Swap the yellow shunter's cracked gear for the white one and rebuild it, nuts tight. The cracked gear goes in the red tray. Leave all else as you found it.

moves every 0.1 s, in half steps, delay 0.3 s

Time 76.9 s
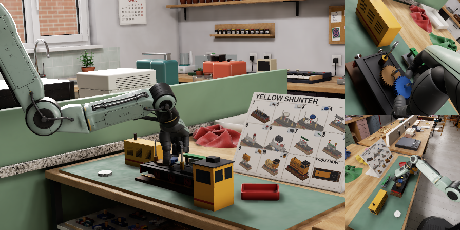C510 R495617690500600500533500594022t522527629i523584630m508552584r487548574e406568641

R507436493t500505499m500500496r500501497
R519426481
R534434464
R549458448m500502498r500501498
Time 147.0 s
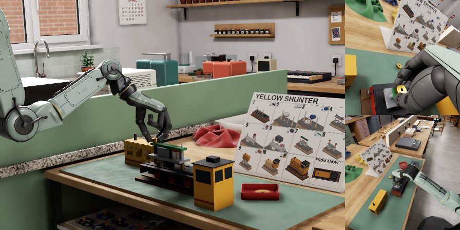C510 R481599704505600500600495504013t517540648i531571650m507574650r487551567e385573646

Rt509516496i498493498m500491497
Rt501501500i500499500m500499500
Rt500499500i500501500m500501500
hold
Rt501500499i500501499m500500499
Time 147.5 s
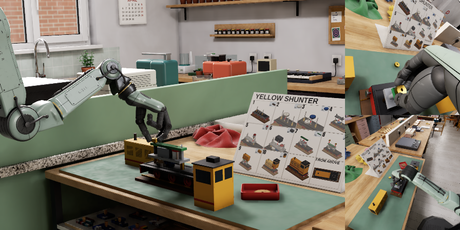C510 R481599704505600500600495501014t517540648i531571650m507574650r487551567e386573647

Rt501500500i500501500m500501500
R500496500t501496500i499504500m500504500
R500492500t502492500i500511500m500508499r500498505
R498482499t503491501i499513500m501507500r500498506
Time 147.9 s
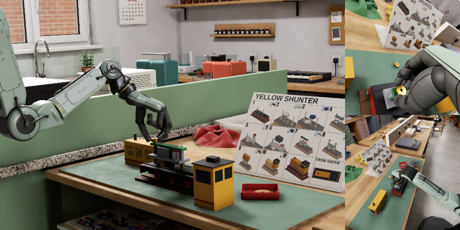C510 R481599704505600500600495500019t516537648i532573650m507576650r487551567e386573647

R500472500t502494501i500508500r500499506
R509458501t501498500i500502500r500499507
R521450501r500499507
R545466500502498501500
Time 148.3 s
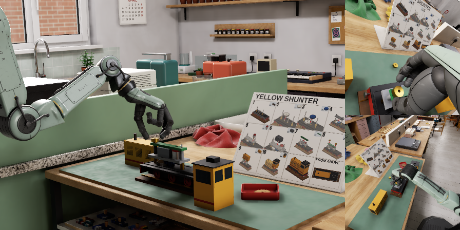C510 R481596704506600500600494500036t519529648i531584650m508583650r487549572e387572647

R571490499i500499500
R587516500500498500500
R592534500498498499500t500500501
R589548501
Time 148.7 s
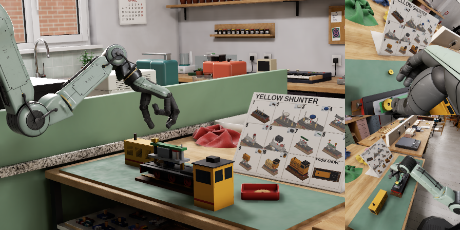C510 R488588704505600501600495501037t519528648i531584650m508584650r487548579e393571651

R586556501501498498500
R582564501501496498500
R575570500
R568572500502498497500
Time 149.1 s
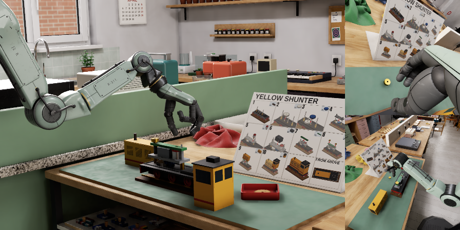C510 R508596704504600500600496502037t519528649i531584650m508584650r487548579e404567655

R558570501502498497500
R539556501
R523538500
R512520500
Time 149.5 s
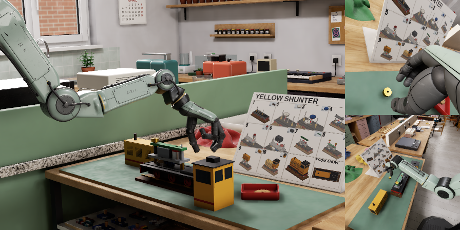C510 R525611704504600500600496504036t519529649i531584650m508584650r487548579e415561657

hold
hold
hold
R499500502500498500500
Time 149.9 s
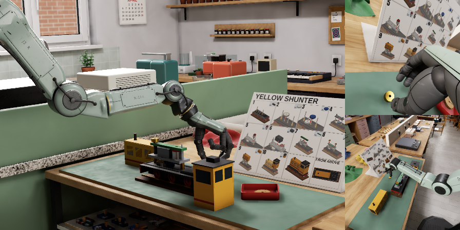C510 R529618704505600500600495505036t519529649i531584650m508584650r487548579e420558659

hold
R500508500t501502499m500499499
R500520500t501507499i499498500m500497499r500500499
R500532500t500501500i500499500m500498500r500500501
